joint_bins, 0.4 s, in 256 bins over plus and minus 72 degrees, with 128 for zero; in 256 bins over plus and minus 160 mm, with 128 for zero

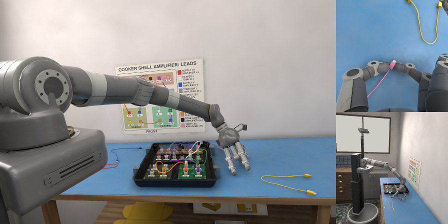R joints -11 94 -62 51 -127 -59 -4, 750 -312 10, -2 -57 -82, -100 -3 4, 12, tips 0 -19 158, 30 121 160, 0 17 160, -30 127 154. Torso joints 886. Base. Camera -128 -424 437, 85 50 -19, 49 -87 -8

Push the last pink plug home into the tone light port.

128 128 128 128 128 128 128 10 128 129 127 128 124 131 128 126 126 128 125 130 128 128 128 128
